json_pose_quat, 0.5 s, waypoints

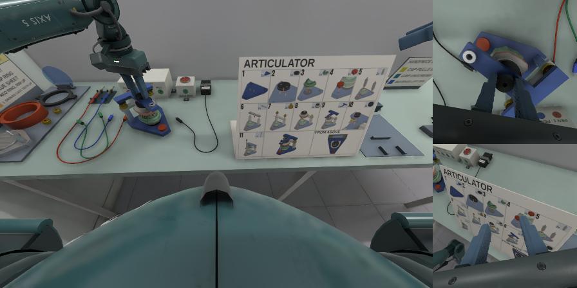R 413 -351 317, 54 45 -71, 64 -77 0, 44. L 515 245 138, 1 0 -100, 27 96 0, 25. Base. Head 0 52. Camera 104 0 403, 61 0 -79, 0 -100 0
{"right": {"position": [0.413, -0.351, 0.317], "rotation": [0.131, -0.868, -0.317, -0.360], "gripper": 0.044}, "left": {"position": [0.515, 0.245, 0.138], "rotation": [0.003, 0.136, 0.991, 0.001], "gripper": 0.025}, "base": [0.000, 0.000, 0.000], "head": [0.001, 0.908]}

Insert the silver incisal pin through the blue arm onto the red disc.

{"left": {"position": [0.515, 0.244, 0.138], "rotation": [0.003, 0.090, 0.996, 0.003], "gripper": 0.032}}
